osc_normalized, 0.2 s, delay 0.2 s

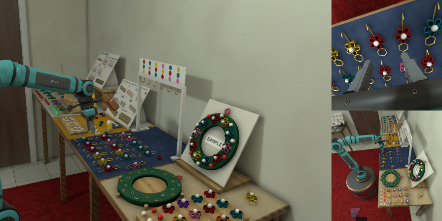R 516 175 108, 14 -5 -99, 5 100 -4, 56. Base. Camera 91 -1139 601, 54 80 -26, 84 -54 6

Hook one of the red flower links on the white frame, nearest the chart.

[0.002, 0.045, -0.099, 0.003, -0.001, -0.040, -0.02, 0.000, 0.000, 0.000]
